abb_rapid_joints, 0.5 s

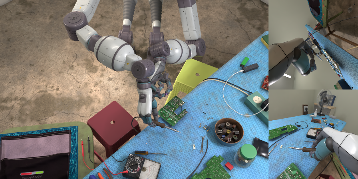R joints 130 16 -83 72 51 -65 88, 1029 95 98, 17 36 -92, 95 -31 5, 6, tips 23 40 153, 24 76 155, 9 56 79. L joints 68 19 -27 120 -15 -62 -55, 872 154 84, 80 59 -8, -59 80 9, 0, tips 24 -46 133, 28 -68 135, 9 -55 78. Torso joints 167. Camera 1746 44 1397, -56 -3 -83, -6 100 0
T_ROB_R: MoveAbsJ [129.7,16.1,-83.4,72.1,50.5,-65.5,87.8], vmax, fine, tool0;
T_ROB_R: g_MoveTo 5.7;
T_ROB_R: Set_thumb [22.6,39.9,152.9];
T_ROB_R: Set_index [24.4,76.1,154.8];
T_ROB_R: Set_middle [8.9,56.0,78.7];
T_ROB_L: MoveAbsJ [68.1,18.5,-27.2,119.5,-14.7,-61.8,-54.9], vmax, fine, tool0;
T_ROB_L: g_MoveTo 0.0;
T_ROB_L: Set_thumb [24.4,-46.5,133.1];
T_ROB_L: Set_index [28.5,-68.1,135.3];
T_ROB_L: Set_middle [8.5,-55.5,78.3];
Set_torso [167.5];

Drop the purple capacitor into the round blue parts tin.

T_ROB_R: MoveAbsJ [126.8,15.2,-83.0,71.7,42.6,-65.9,106.1], vmax, fine, tool0;
T_ROB_R: g_MoveTo 0.0;
T_ROB_R: Set_thumb [24.5,60.9,146.0];
T_ROB_R: Set_index [27.5,54.4,146.9];
T_ROB_R: Set_middle [8.7,55.8,79.0];
T_ROB_L: MoveAbsJ [78.8,21.9,-16.9,113.5,14.3,-77.1,-58.6], vmax, fine, tool0;
T_ROB_L: Set_thumb [25.7,-54.2,129.3];
T_ROB_L: Set_index [29.4,-60.2,131.1];
T_ROB_L: Set_middle [8.5,-55.5,78.2];
